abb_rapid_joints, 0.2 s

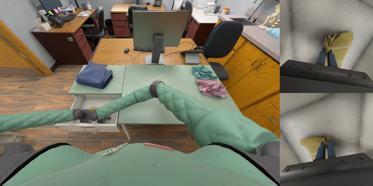R joints 58 -9 -115 86 41 -77 22, 461 337 637, 28 0 -96, -96 1 -28, 9. L joints 44 76 -100 115 28 -42 -20, 464 479 637, 27 -1 -96, 96 -1 27, 9. Torso joints 762. Base. Head 0 54. Camera 133 9 1511, 58 -1 -82, 0 -100 1
T_ROB_R: MoveAbsJ [57.6,-9.1,-114.6,86.0,41.3,-77.4,22.4], vmax, fine, tool0;
T_ROB_R: g_MoveTo 8.9;
T_ROB_L: MoveAbsJ [43.9,76.4,-99.8,115.4,28.2,-41.6,-19.9], vmax, fine, tool0;
T_ROB_L: g_MoveTo 8.9;
Set_torso [761.9];
Set_base [0.0,0.0,0.0];
Set_head [-0.1,54.3];

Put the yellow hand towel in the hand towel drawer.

T_ROB_R: MoveAbsJ [57.6,-9.0,-114.4,86.0,41.8,-77.3,22.0], vmax, fine, tool0;
T_ROB_R: g_MoveTo 43.9;
T_ROB_L: MoveAbsJ [44.1,76.2,-99.9,115.4,28.8,-42.2,-20.4], vmax, fine, tool0;
T_ROB_L: g_MoveTo 40.1;
Set_base [0.0,0.1,0.0];
